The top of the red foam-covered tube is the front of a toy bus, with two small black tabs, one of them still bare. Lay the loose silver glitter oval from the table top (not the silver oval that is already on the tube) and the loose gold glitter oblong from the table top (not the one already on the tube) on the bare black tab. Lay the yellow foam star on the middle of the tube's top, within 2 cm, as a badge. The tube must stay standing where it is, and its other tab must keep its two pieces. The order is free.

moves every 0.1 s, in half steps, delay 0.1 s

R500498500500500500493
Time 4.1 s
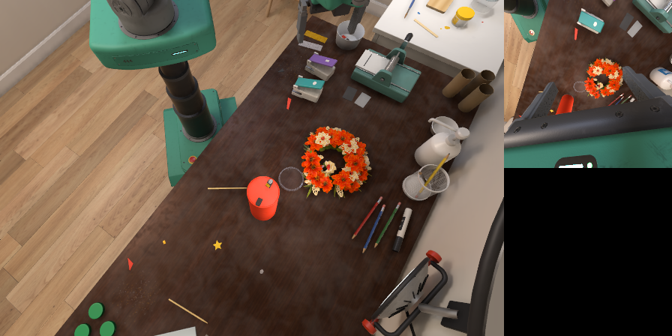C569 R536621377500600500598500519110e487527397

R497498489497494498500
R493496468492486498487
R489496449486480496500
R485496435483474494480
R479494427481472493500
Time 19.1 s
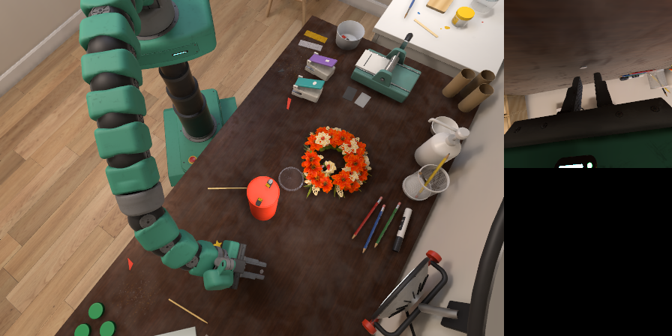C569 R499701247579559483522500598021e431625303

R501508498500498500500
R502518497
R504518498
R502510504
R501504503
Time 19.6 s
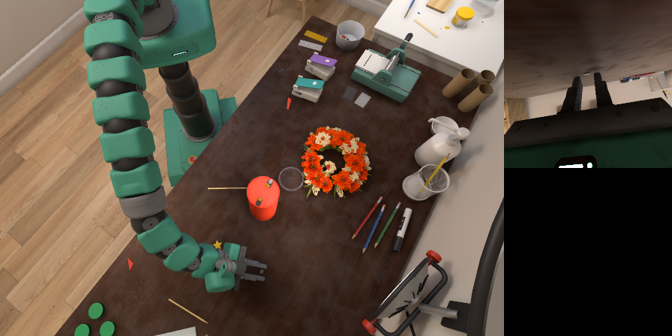C569 R500704246579559484521500598021e431630303

hold
hold
hold
R499502502499500502497
hold
hold
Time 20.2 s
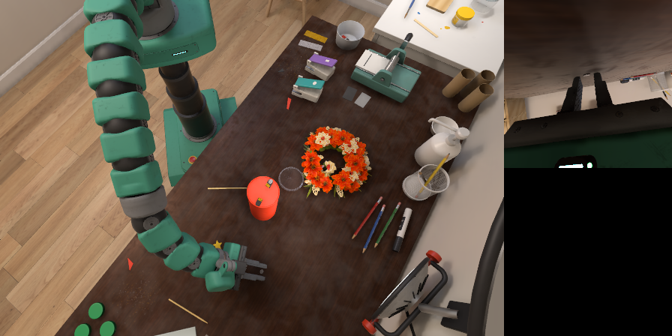C569 R500704246579559483521501598021e431630303

R501502503502500501497
hold
R500502504500500500497
hold
R500502504502498501497
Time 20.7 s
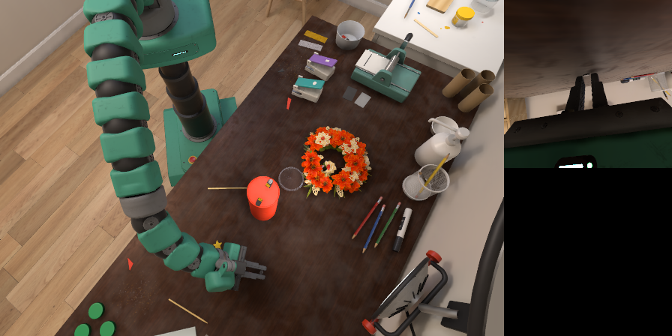C569 R500704246579558483521501598013e431630303

hold
R501502503
hold
hold
R501478503500500500496
R501452503501502498509
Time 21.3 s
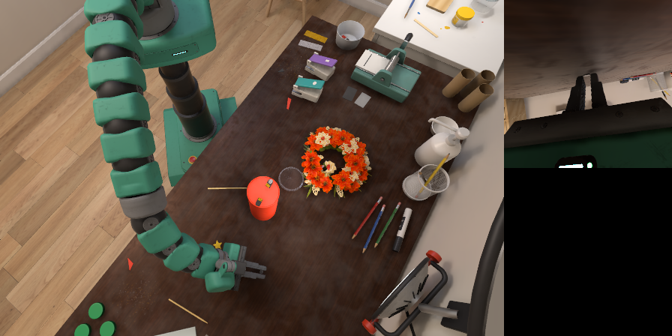C569 R500704246579558484520500598011e431631303

R501424503499506490500
R501404498495510481500
R498394499495516481500
R500392500494522483500
R501404510496526491500
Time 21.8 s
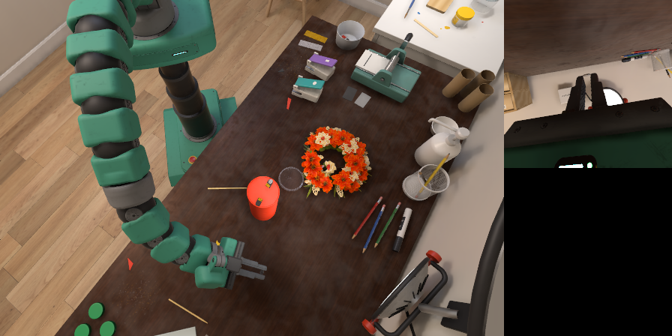C569 R499684246584548474529500596011e429612305

R502418520499528497500
R500424528500530500500
R499432537501532503500
R499442544501534503500
R501452545502536504500
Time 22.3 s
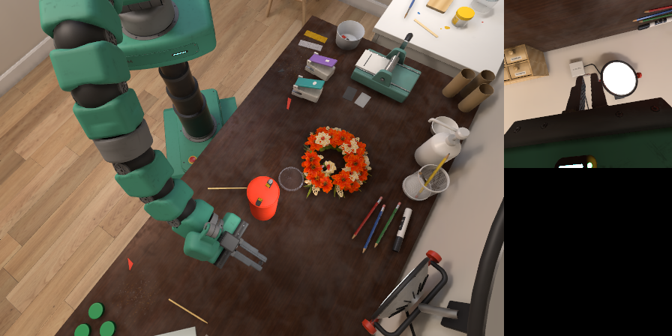C569 R498663252575543450556500583011e435586319

R501460540502536504500
R500470539502536504500e526460553
R498480538507534504500e543460549
R498482534508534507500e570454551
R497488536511534509500
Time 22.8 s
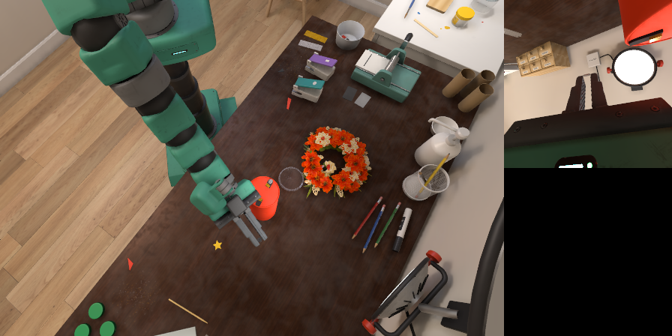C569 R498654264553546429580499560011e441572334

R494488534514534508500
R495490536515534509500
R495492539514536508500
R495496544510534506500
R493498543505532503500
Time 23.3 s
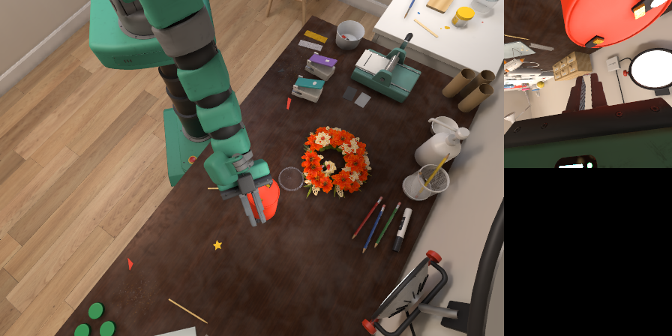C569 R497652275526558423595499532011e465561351

R495498536503526502500
R496498530501520503500e560508559
R498498520499512502500e540510543
R500496507500506500500
hold
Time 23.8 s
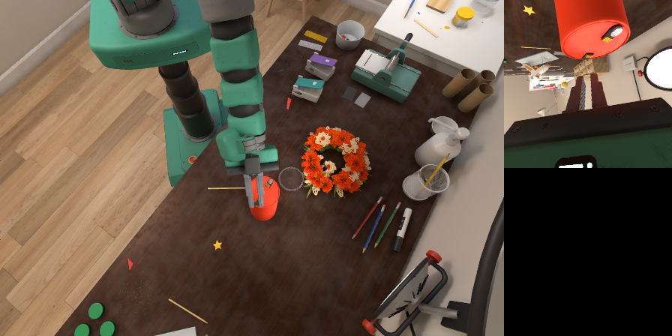C569 R496652284509561421599500512011e482562367

R500496500
hold
R501504503500496500500
R506514506500492500500
R509520505500492500500
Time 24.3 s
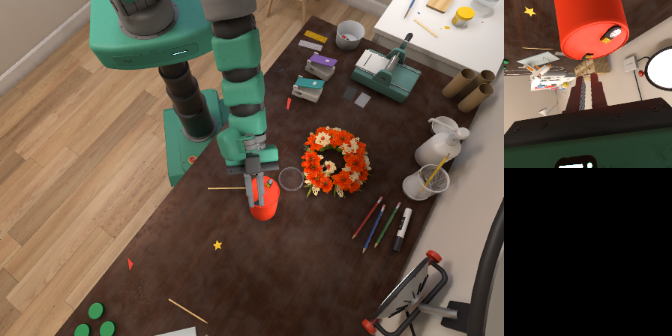C569 R496653284509561421599500512011e482562366

R507520504
R501514503500498500500
R501508503500498500510
R499504502500500500506
hold
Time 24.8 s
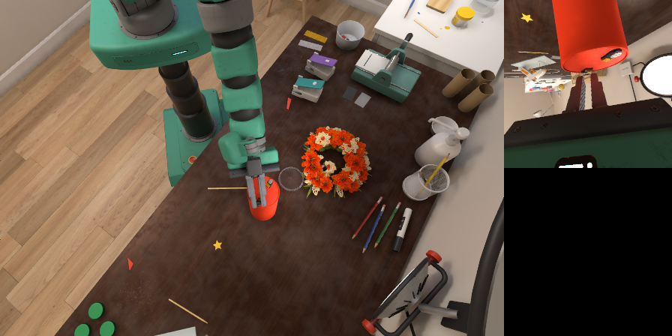C569 R498657284512561422599500516011e481564363

hold
hold
hold
R496474500498500499500
R489454496496500500500
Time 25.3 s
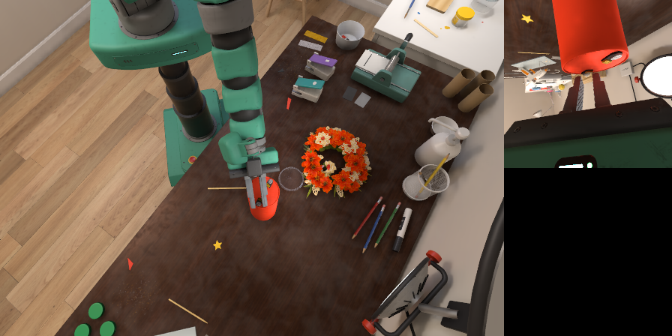C569 R497657284512561422599500516017e481565363

R462468477489498498500
R439498458487494499519
R432526454492486498500
R438548460497478498500
R443568466499476497500
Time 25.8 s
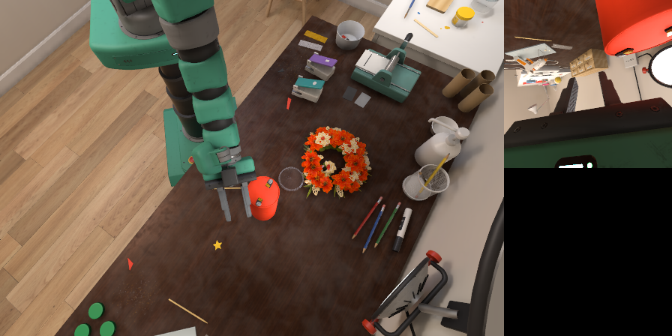C569 R484656276519555418597501523036e466564353

R452578471499476497500
R453580474501476498500
R454582475504478500500
R460586478508480502500
R467586480510482506500
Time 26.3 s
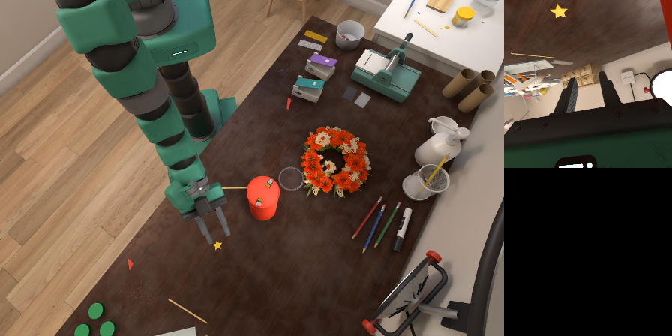C569 R471679267536556426590500544036e440582332

R475580487509488505500
R486574496
R494556499502500501500
R498542503
R500522504
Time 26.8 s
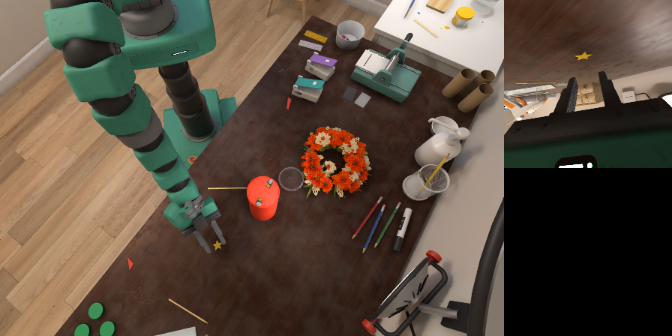C569 R466699264540561432586500550036e432599322

hold
hold
hold
hold
R501512503
R501526503500502500500
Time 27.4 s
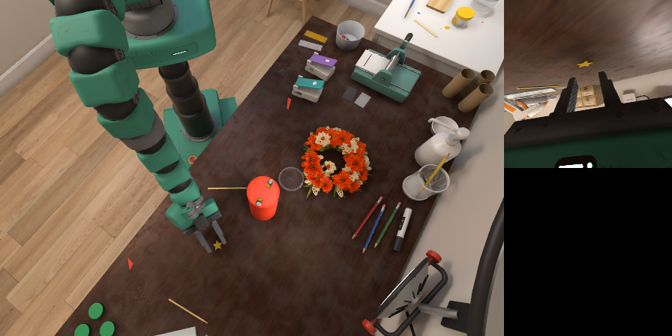C569 R466701264539561432587500550036e433602322

R502522501
R502510501
hold
hold
R499500502500500500497
R499500502500500500496
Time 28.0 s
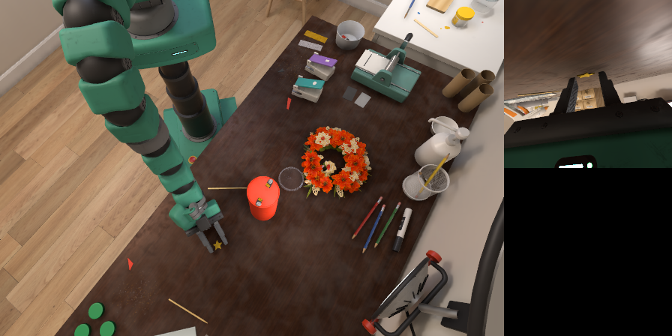C569 R467705264539561431587500549036e434606321

hold
R500500500500500500497
hold
R500500500500500500497
hold
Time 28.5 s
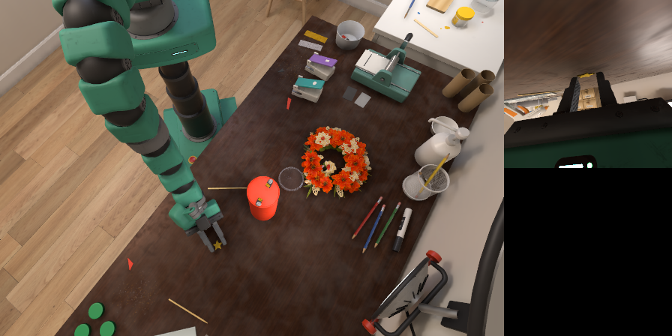C569 R467705264539561431587500549029e434606321

R500500500500500500497
hold
hold
R500500500502500501496
R500500500502500501509
hold
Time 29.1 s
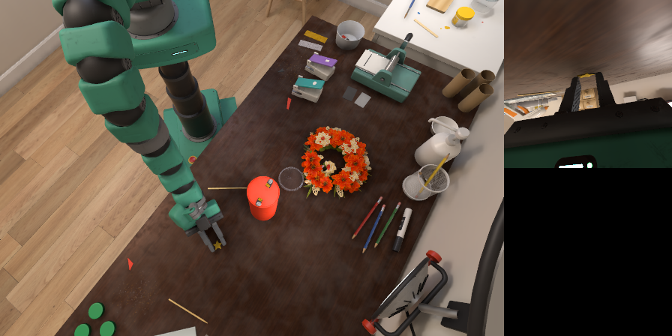C569 R467705264539561431587500549026e434606321

hold
hold
hold
R499476502
R501448503
R506420506497504498500
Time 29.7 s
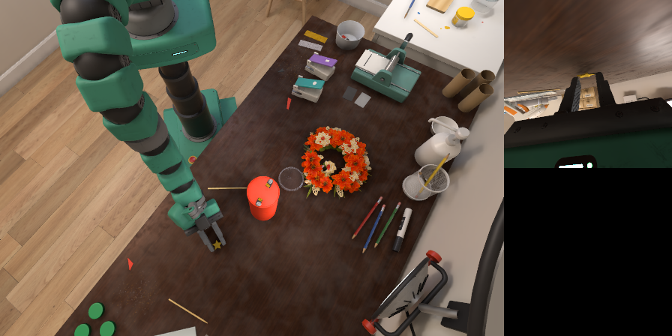C569 R467702265539561431587500549027e434605322

R512400507493508496500
R521394515491514495500
R529394522489524496500
R534402530494528499500
R536402529497530501500
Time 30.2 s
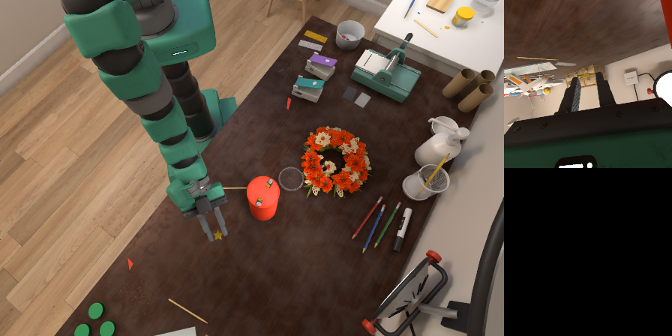C569 R472676269530555422593500536027e441584332

R539408533499532502500
R543416537501534503500
R552428545502532501500
R562450556503526502500e603460590
R565474558511516502500e581472572
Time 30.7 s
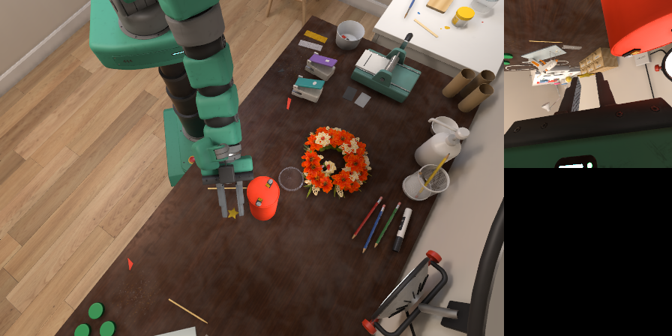C569 R484654280507555417600500508027e468564355

R563490554516506500500e559478557
R553496544512500500500e540488543
R539496533
R517496517
hold
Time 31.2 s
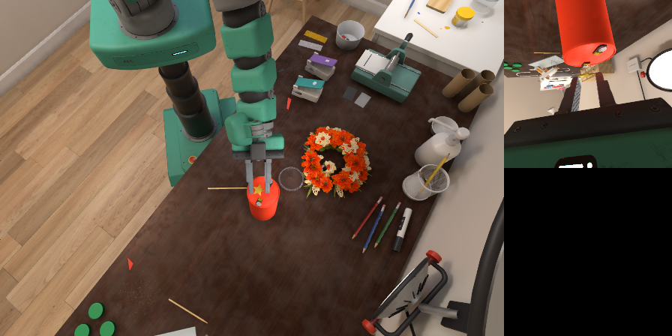C569 R499652292503562421600500504027e483559370

R500498500
hold
R499500502
R502510501
R506518501502500501500
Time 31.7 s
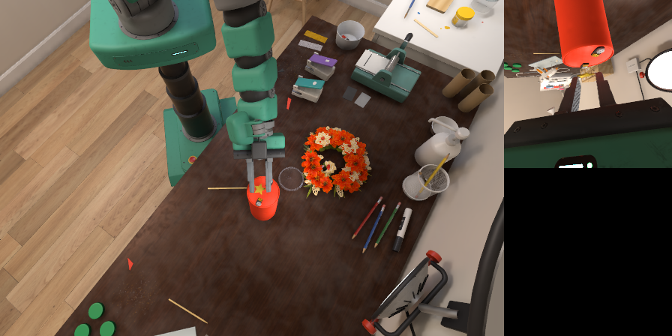C569 R499653292503562421600500504027e484559370

R505520503
R502518504
R501514503
R500508500
hold
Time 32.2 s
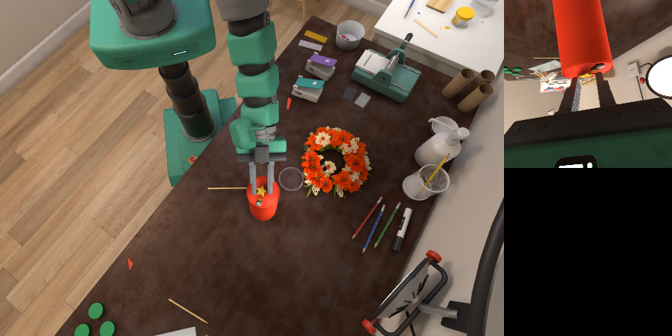C569 R500658292503562422600500504027e486563369

R499500502
R499498502
hold
R499498502500500500510
R499498502500500500505
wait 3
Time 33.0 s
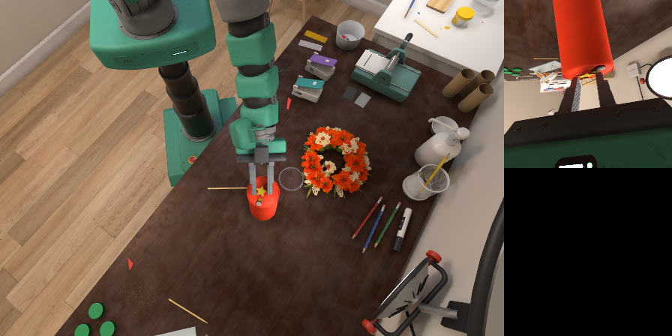C569 R500658292503563422600500504027e486564368

hold
hold
hold
R500494500
R499480502
R499462506
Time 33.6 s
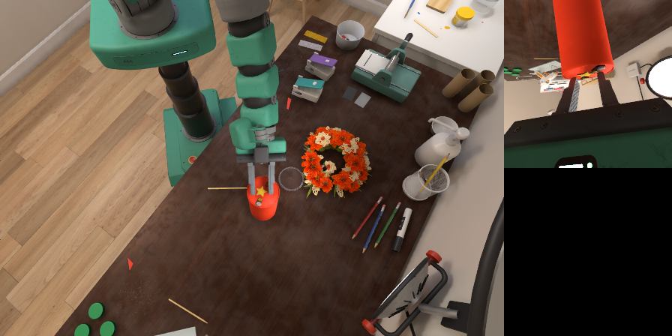C569 R500658292503563422600500504032e486564368

R500444523
R500434539
R499434544
R498444538
R500454531
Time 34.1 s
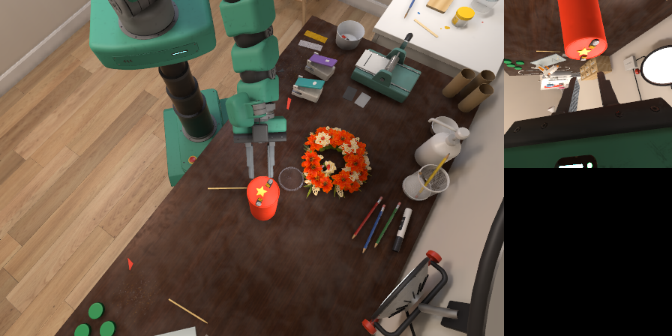C569 R499644300503562422600500504032e482552378

R499466525
R499482513
hold
R500498500
hold
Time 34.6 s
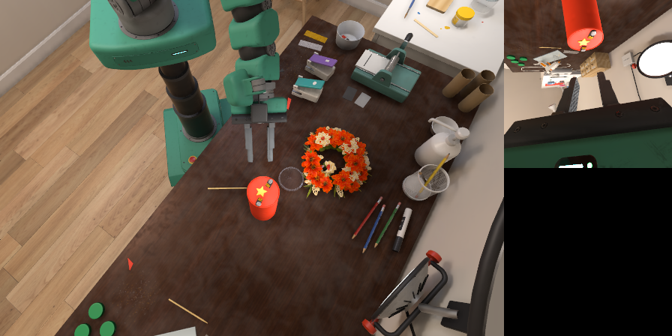C569 R499637305503562422600500504032e479546383

hold
hold
hold
hold
hold
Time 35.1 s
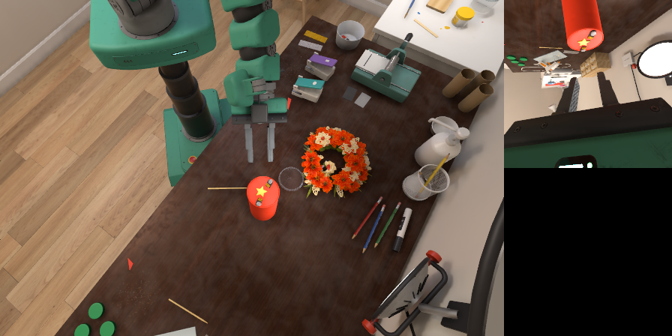C569 R499637305503562422600500504032e479546383

hold
hold
hold
hold
hold
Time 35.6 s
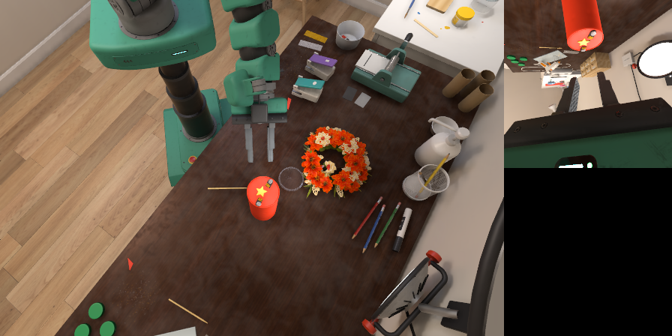C569 R499637305503562422600500504032e479546383

done
